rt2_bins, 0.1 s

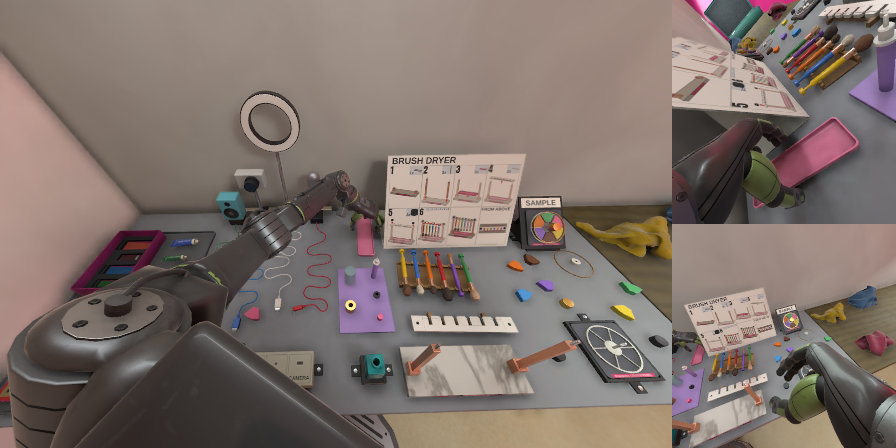R 359 -409 361, 0 63 -78, 99 -12 -9, 31, tips 15 24 124, 24 69 125, 6 70 126, -9 40 66, -21 39 60. L 627 217 34, 4 2 -100, -45 89 0, 74, tips 15 -2 124, 24 -91 126, 6 -91 125, -10 -40 67, -22 -39 59. Base. Head 29 46. Camera 92 38 639, 60 34 -72, 49 -87 0

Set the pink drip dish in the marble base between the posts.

0 128 128 128 128 128 128 173 128 128 128 128 128 128 128 128 128 128 128 128 128 128 128 128 128 125 128 128 128 58 128 128 128 128 128 128 128 128 128 128 128 128 128 128 128 128 128 128 128 128
